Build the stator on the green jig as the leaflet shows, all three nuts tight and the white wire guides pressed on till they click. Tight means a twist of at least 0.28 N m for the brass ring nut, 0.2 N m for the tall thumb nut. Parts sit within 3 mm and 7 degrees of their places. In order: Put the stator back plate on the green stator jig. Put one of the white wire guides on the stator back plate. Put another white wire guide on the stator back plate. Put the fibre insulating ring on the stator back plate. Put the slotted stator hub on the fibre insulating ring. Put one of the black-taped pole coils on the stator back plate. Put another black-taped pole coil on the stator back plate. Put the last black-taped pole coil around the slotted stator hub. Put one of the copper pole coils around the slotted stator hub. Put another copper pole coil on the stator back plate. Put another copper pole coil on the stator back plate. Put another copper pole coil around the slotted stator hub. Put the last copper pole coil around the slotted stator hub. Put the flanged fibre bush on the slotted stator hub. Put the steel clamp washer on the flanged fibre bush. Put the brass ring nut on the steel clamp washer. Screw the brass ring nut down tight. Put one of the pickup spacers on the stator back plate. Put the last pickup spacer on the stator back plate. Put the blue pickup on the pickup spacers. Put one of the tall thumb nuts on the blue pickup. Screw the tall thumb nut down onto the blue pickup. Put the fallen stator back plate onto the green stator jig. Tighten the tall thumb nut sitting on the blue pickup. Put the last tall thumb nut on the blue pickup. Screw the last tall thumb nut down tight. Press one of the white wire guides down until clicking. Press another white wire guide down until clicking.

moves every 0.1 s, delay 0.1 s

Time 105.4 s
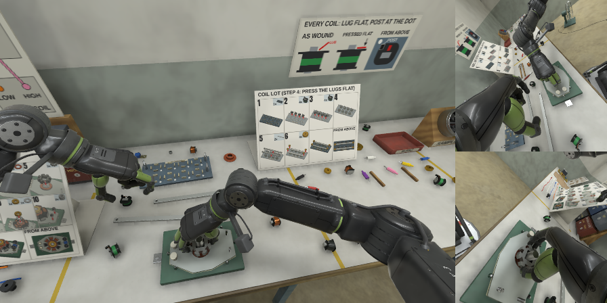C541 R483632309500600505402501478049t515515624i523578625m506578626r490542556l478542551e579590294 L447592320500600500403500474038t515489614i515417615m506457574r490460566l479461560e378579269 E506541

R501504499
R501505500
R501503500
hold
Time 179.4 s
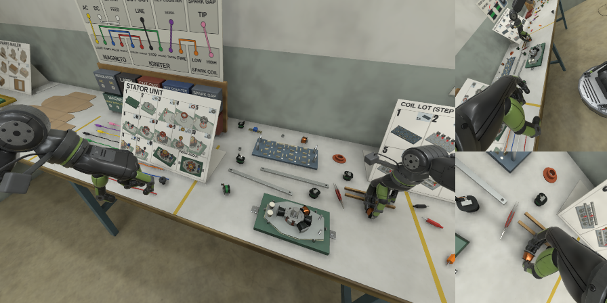C541 R615638338484587453527550582022t515528624i524564625m506565625r490540564l479539558e624561267 L446592320500600500403500474038t515489614i515417615m506457574r490460566l479461560e378579269 E506541

R500497499t501510498m500494498r500500497l500500498
R500494499r500500497l500500498
R500486499t501510498i499494498r500500497l500500498
R499475499m499494498r500500497l500501498
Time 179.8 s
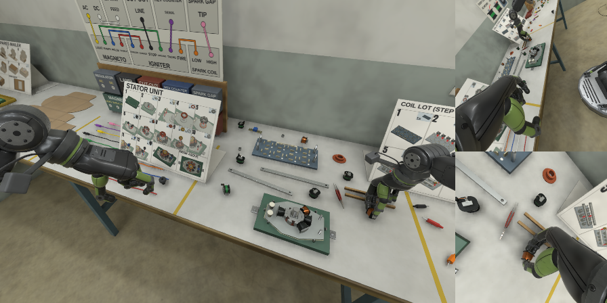C541 R615637338484587453527550582020t516529624i523564625m507564625r491540560l479539555e624561267 L446592320500600500403500474038t515489614i515417615m506457574r490460566l479461560e378579268 E506541

R499469499
R500468499t501511498r499501498l500501498
R500475499
R499488499
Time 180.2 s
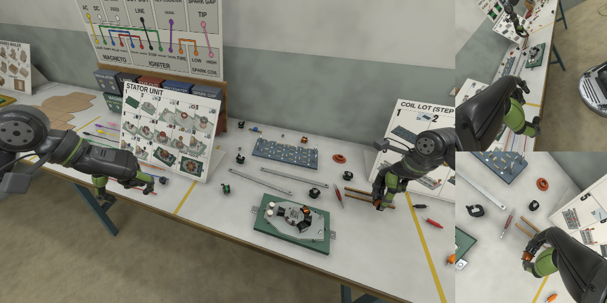C541 R615624338484587453528549583020t516529624i523563625m506563625r490540557l479541552e626557265 L446592320500600500403500474038t515489614i515417615m506457574r490460566l479461560e378579269 E506541

Rt501511497r500501499l500501499
R500499500
hold
R499492499r500502499
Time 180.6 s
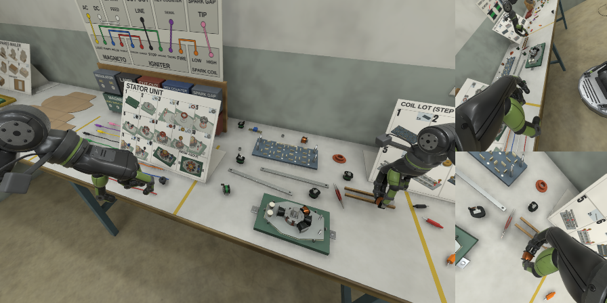C541 R615623338484587453527550582020t516529624i523563625m506563625r490541556l478542551e626556265 L446592320500600500403500474038t515489614i515417615m506457574r490460566l479461560e378579268 E506541

R497479499502500499500
R489469499504500499500e504488495
R475466500504500499500e501486497
R462473501504500499500e499490501
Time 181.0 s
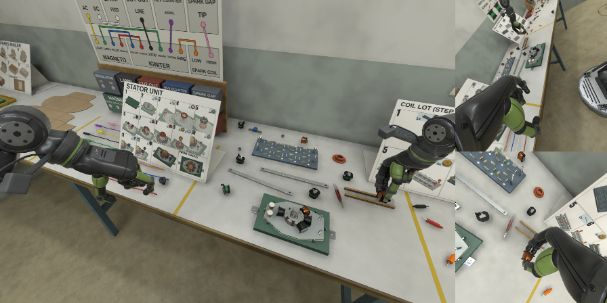C541 R612614338485589456528546584020t516529624i523563625m506563625r490543556l478542551e627553263 L446592320500600500403500474038t515489614i515417615m506457574r490460566l479461560e377579268 E506541

R453485502505500499500e496496508
R449494503505500499500e494497511
R449498502505500499500e492496514
R448498502505500499500
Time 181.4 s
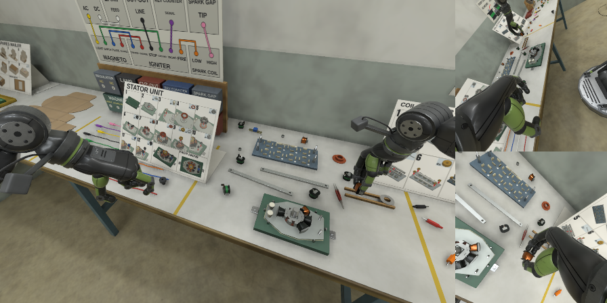C541 R591609340487592463529539587020t516529624i523563625m506563625r490543556l478542551e626550266 L446592320500600500403500474038t515489614i515417615m506457574r490460566l479461560e378579268 E506541

R449498501504500499500
R450500501504500499500
R450502502505500500500
R454510502505500500500t500510497i500495499
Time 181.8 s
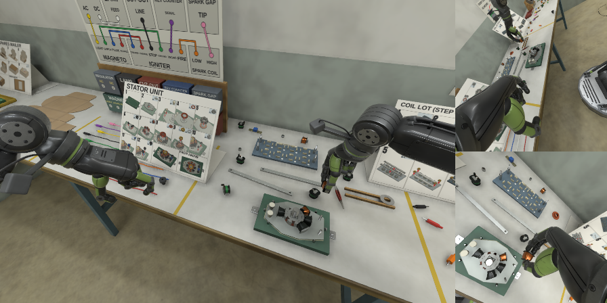C541 R569609341489595470530532590020t516529624i523563625m506563625r490543556l478542551e620550275 L446592320500600500403500474038t515489614i515417615m506457574r490460566l479461560e378579268 E506541

R464523501504500499500 L500499499
R477531500503500499500e486511515
R491531499e493511507
R499523499
